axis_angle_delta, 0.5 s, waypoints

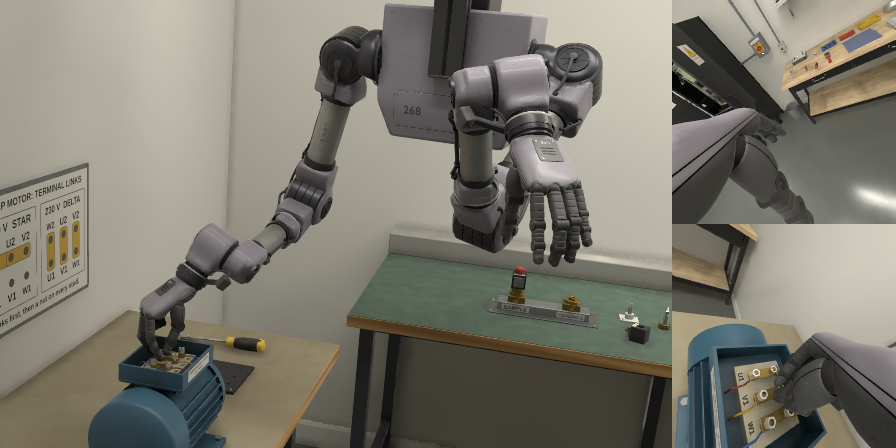R 385 -422 214, 0 0 -100, 80 -60 0, 0, tips 15 40 124, 21 56 125, 5 55 125, -12 42 56, -28 40 51. L 564 263 599, 0 0 -100, -80 -61 0, 96, tips 15 12 123, 26 -105 124, 5 -106 125, -16 -106 122, -40 -102 103. Base. Camera 1638 436 883, -89 -37 -26, -40 91 7

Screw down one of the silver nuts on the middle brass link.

right position: 0.4 0.0 0.0; rotation: -0.01 0.00 -1.00 53.0; gripper: 0.1; thumb: 0.2 1.6 -0.7; index: -0.1 -1.0 -0.4; middle: 0.0 -0.8 -0.4; ring: 0.0 -0.1 0.0; little: 0.0 -0.1 0.1
base: 0.0 0.0 0.0
